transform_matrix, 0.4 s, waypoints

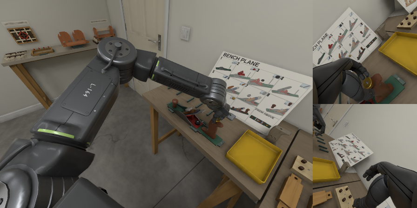R 431 -399 1041, 41 9 -91, 89 19 42, 52, tips 11 7 104, 18 72 105, 3 72 105, -8 31 50, -17 32 45. L 556 -32 970, 0 0 -100, -87 49 0, 31, tips 13 -18 105, 20 -61 106, 5 -61 105, -9 -34 55, -18 -33 49. Base. Camera 127 37 1373, 65 35 -67, 47 -88 0
right matrix: -0.206 0.888 0.411 0.431 0.978 0.186 0.089 -0.399 0.003 0.421 -0.907 1.041; gripper: 0.052; thumb: 0.011 0.007 0.104; index: 0.018 0.072 0.105; middle: 0.003 0.072 0.105; ring: -0.008 0.031 0.050; little: -0.017 0.032 0.045
left matrix: -0.487 -0.873 0.003 0.556 -0.873 0.487 0.005 -0.032 -0.006 0.000 -1.000 0.970; gripper: 0.031; thumb: 0.013 -0.018 0.105; index: 0.020 -0.061 0.106; middle: 0.005 -0.061 0.105; ring: -0.009 -0.034 0.055; little: -0.018 -0.033 0.049
base: 0.000 0.000 0.000

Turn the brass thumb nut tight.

right matrix: -0.206 0.888 0.412 0.431 0.978 0.186 0.089 -0.400 0.002 0.421 -0.907 1.041; little: -0.016 0.031 0.046
left matrix: -0.471 -0.876 0.107 0.538 -0.882 0.470 -0.032 -0.008 -0.023 -0.110 -0.994 1.018; gripper: 0.060; thumb: 0.013 -0.004 0.105; index: 0.020 -0.075 0.105; middle: 0.005 -0.075 0.105
